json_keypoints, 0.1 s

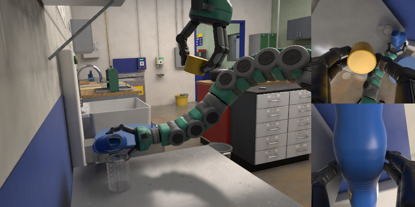R 908 -322 89, 97 22 -5, 13 -35 93, 56, tips 0 -38 145, 12 36 147, -12 33 146. L 643 -51 371, 28 -12 -95, 74 -60 30, 39, tips 0 28 144, 12 -29 146, -12 -29 146. Camera 737 493 384, 0 -98 -18, -100 0 -5
{"right": {"points": [791.3, -348.7, 94.9, 903.3, -308.9, 53.5, 913.1, -335.8, 123.8], "thumb": [0.0, -38.2, 144.7], "index": [11.5, 36.1, 146.6], "middle": [-11.5, 33.3, 146.0]}, "left": {"points": [609.3, -36.8, 485.7, 665.1, -69.2, 380.3, 621.0, -33.4, 362.7], "thumb": [0.0, 27.6, 144.5], "index": [11.5, -28.7, 146.0], "middle": [-11.5, -29.3, 146.2]}}

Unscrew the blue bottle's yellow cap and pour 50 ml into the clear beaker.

{"right": {"points": [791.2, -348.5, 97.3, 904.5, -312.0, 63.3, 911.8, -332.6, 120.2], "thumb": [0.0, -0.6, 132.2], "index": [11.5, 7.4, 138.8], "middle": [-11.5, 6.5, 138.0]}, "left": {"points": [609.1, -37.1, 485.8, 659.4, -65.0, 378.2, 626.3, -38.2, 365.0], "thumb": [0.0, -5.5, 129.9], "index": [11.5, -1.7, 137.0], "middle": [-11.5, -1.3, 137.1]}}
